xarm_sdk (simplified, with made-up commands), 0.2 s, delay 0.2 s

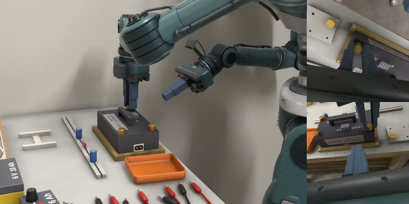R 362 29 99, 56 68 -47, 78 -63 1, 0. L 450 79 77, 1 0 -100, -84 54 -1, 16. Base. Camera -40 1138 451, 35 -89 -30, -93 -38 3
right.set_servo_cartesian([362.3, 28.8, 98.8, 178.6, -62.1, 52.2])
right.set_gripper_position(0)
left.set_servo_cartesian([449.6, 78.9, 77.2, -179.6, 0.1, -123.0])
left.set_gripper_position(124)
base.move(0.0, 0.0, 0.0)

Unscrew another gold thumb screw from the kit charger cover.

right.set_servo_cartesian([362.3, 28.9, 99.0, 178.6, -62.1, 52.2])
right.set_gripper_position(2)
left.set_servo_cartesian([450.5, 78.6, 77.3, -179.9, -0.6, -79.3])
left.set_gripper_position(201)
